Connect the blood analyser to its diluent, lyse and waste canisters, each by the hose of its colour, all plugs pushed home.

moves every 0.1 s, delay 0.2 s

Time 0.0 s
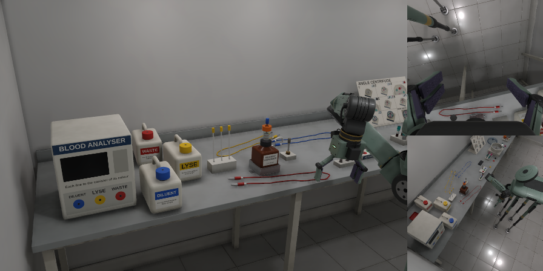C522 R604641496489599508402490482120e634608574

hold
R500497500
R500490500e500491500
R500482500e500482500
R500476500e500476500
R500476500e500477500
R500479500e500479500
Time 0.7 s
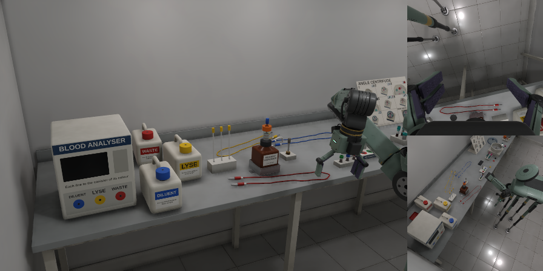C522 R604634496489599508402490482120e634602574

R500486500e500483501
hold
hold
hold
hold
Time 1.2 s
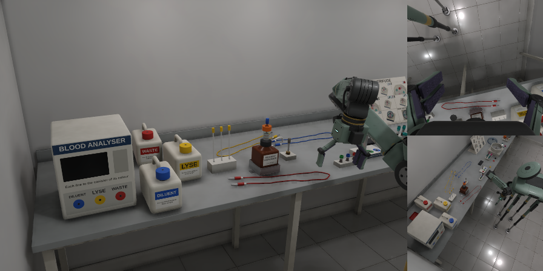C522 R604629496489599508402490482120e634595574

hold
hold
B500503499
B501508499
B502513498
B502517497
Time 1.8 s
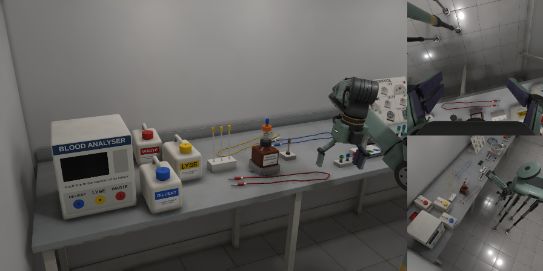C522 R604628496489599508402490483120e633595574

B502520496
B503524496
B503528495
B504532495
B504534494
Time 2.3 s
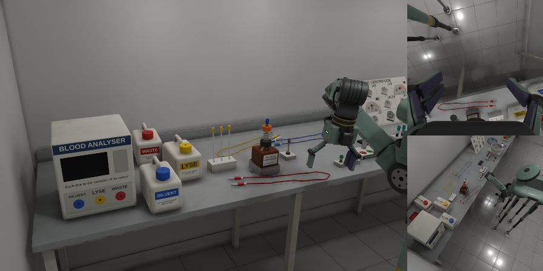C522 R594629493489599508402490484120e625595570

B505538493
B504540493
B505543493
B505544493
B506545492
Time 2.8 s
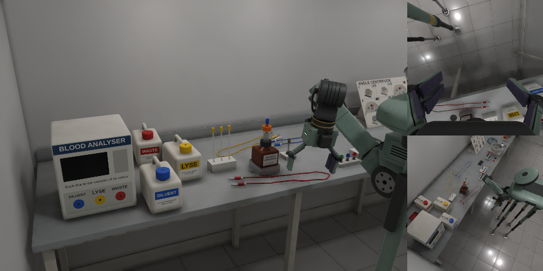C522 R576628488489599509401490486120e609595565

B505546492
B506547491
B506547492
B506547492
B505546492
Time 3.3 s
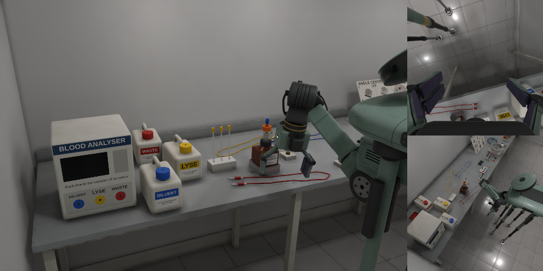C522 R555628483489599509401490489120e590595559

B505545492
B505543492
B505542493
B505539493
B504537494
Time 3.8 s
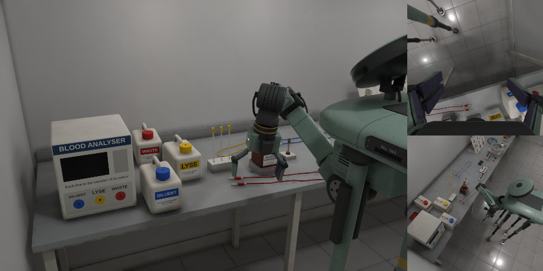C522 R534629478490599509401490492120e572595553

B504533494
B503530495
B503526495
B503522496
B502519497
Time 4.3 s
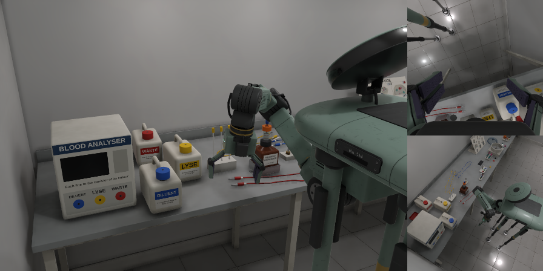C522 R519629475490599509401490494120e558595550

B502514498
B501510498
B501505499
hold
hold
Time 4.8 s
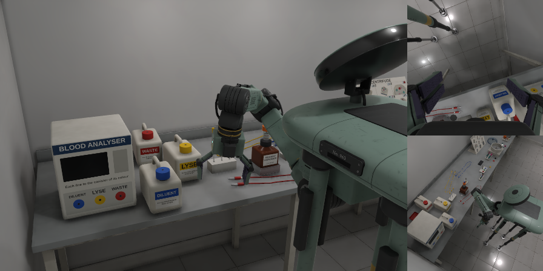C522 R513629475490599510401490495120e552595548

hold
R501502506500507504460
R502504514500515509460
R506508530501524511460
R510512544502530511460
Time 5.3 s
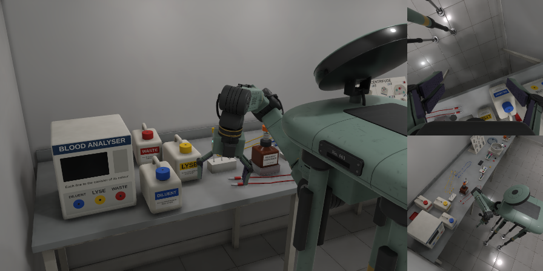C522 R513629477485598511401485504114e556595550

R513516556501529509460
R516518563501526507460e560526528
R517518565499521506460e567529522
R518518566498518505460e577528514
R519518567497516505468e584524503
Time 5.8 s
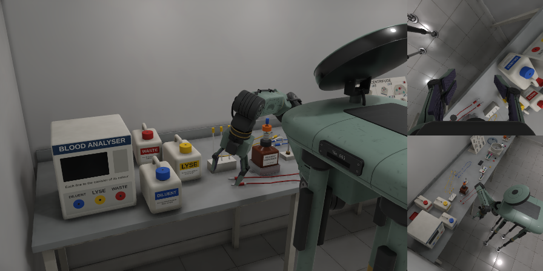C522 R520637505477595520417470547070e585605563

R519517566497515504500e580522495
R520516566496515504500e576520487
R521515566495515504500e563526486
R521514565494515504500e548531488
R521515565494516503500e537534491
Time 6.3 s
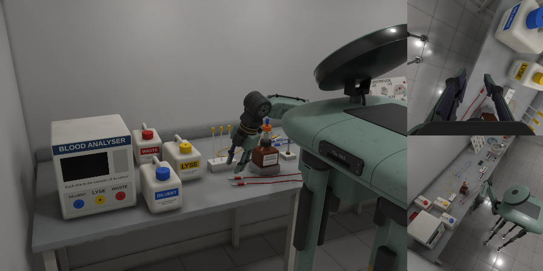C522 R530646539475595520436469570038e624618560

R522518565492517502500e529531491
R523520563489519501500e523527492
R522526559486521500500e514524495
R520532554485523499500e507521498
R516538544485521498500e503520500
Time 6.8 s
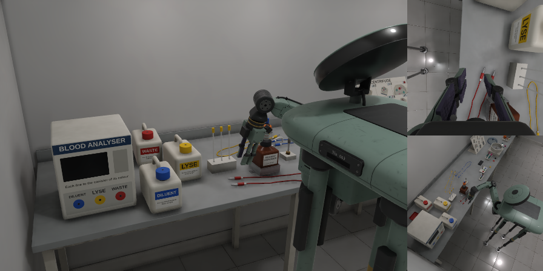C522 R541655571477597510463481591038e638633556

R513540533487517497500e500517501
R507536518492510498500
R502529508
R500516501
hold
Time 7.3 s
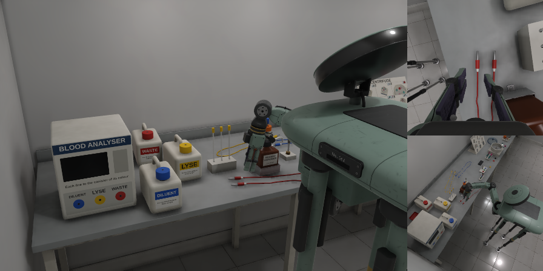C522 R547673585480598497486500599038e639643556

hold
R499500500
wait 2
R496512502499499500495
R492525504499498500490
R491533504e496515502
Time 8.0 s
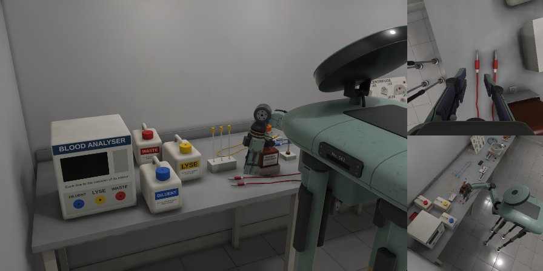C522 R547675585480598498486500599038e639645556

R495533502500499500494
R498526501
R500518500
R500509500
R500505500
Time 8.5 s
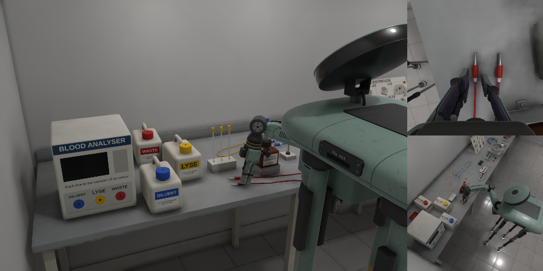C522 R544690587480598496484501599026e638652556

hold
hold
hold
R500502500500500500475
hold
hold
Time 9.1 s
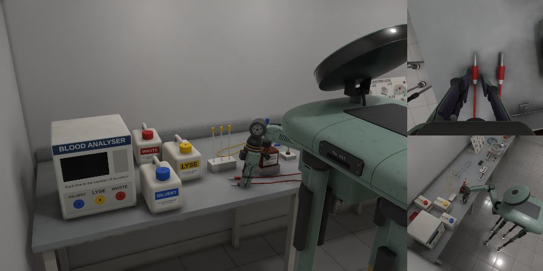C522 R544691587480598496484501599025e638652556

R500502501501500501500
hold
hold
hold
hold
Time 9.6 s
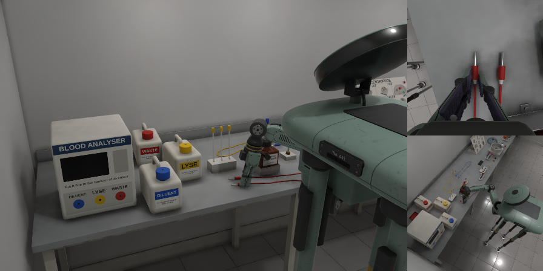C522 R544691586480598496484500599013e638653556

hold
hold
hold
hold
R498490501
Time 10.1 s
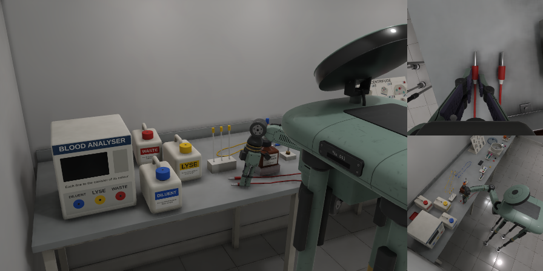C522 R544691586480598496484500599012e638653556

R495476502502500501500
R487463503506499503500e495479505
R477457506511499505500
R468455508516497508500
R465458509520496509500
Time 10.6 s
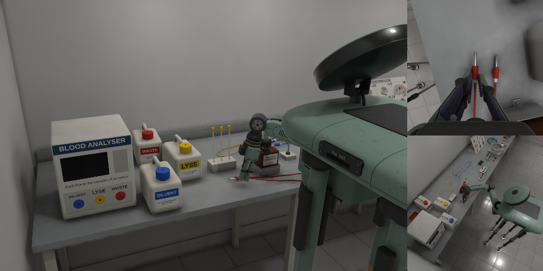C522 R541681587477597502483495598012e636646558

R465461508523495510500
R464462508525494509500e493485504
R465464507526494509500e493484503
R466465507526495508500
R468468505526496507500
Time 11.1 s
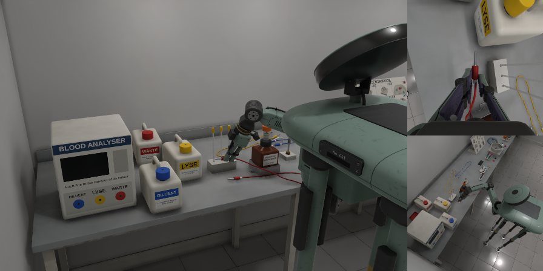C522 R523660592462586534479456587012e630638561

R468469504527497507500
R470470504528498507500
R471470503527498506500
R471471502528499505500
R470471502528501505500
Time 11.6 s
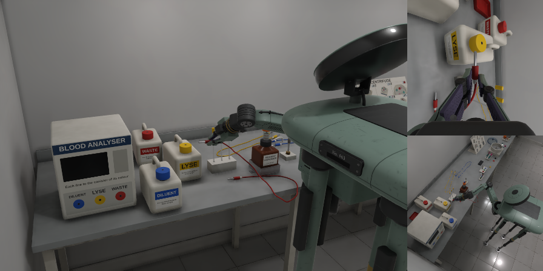C522 R507644594450556566482419556012e623632564

R468470501528502504500e468484508
R466467501528503503500e461479507
R464465502528504501500
R463465504526504500500
R460465507525503499500
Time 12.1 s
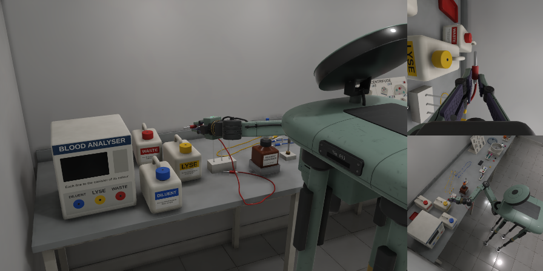C522 R490628595450516585489401512012e605623568

R458464509524502498500
R454463513523499495500e462479495
R453464517520497492500e468488496
R453466523516496490500e473498498
R453469528513495489500
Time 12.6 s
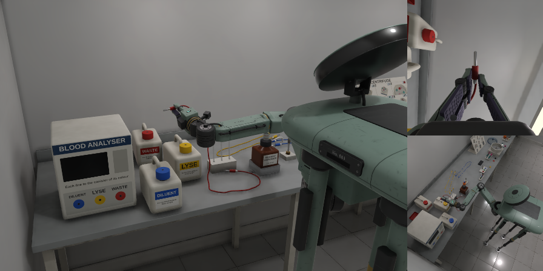C522 R468610599452481586484406471012e584615567

R455472532512496489500
R457473533512499490500e467499494
R459478535512501491500e462509495
R462485536511502491500
R466490536510503491500
